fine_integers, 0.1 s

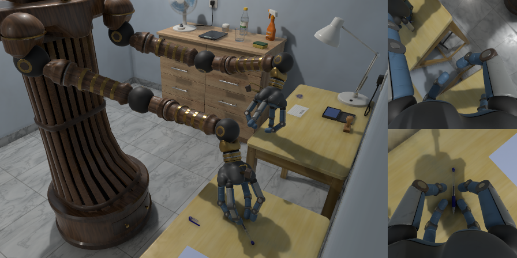R 1010 -189 30, 48 -39 -79, -88 -19 -44, 44, tips 0 -32 179, 32 0 179, 0 32 178, -31 0 179. L 901 170 130, 0 -53 -85, -100 0 0, 32, tips 0 26 163, 143 0 160, 0 -26 163, -146 0 157. Camera 1252 -838 794, -47 70 -54, 83 56 0
100960,-18908,2951,-21789,19755,-10161,4387,0,-3173,17885,3231,-16,17874,-2,3174,17832,-3137,-17,17861,90059,17013,12967,19037,-19103,5446,3199,0,2609,16305,14331,0,16002,-1,-2550,16274,-14580,2,15741

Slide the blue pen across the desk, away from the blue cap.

100969,-18952,2846,-21783,19749,-10165,4160,0,-2873,17885,2931,-16,17874,7,3050,17931,-2927,-34,17858,90078,16998,12969,19036,-19106,5440,3216,0,2602,16308,14701,0,15642,-1,-2581,16293,-14667,2,15770
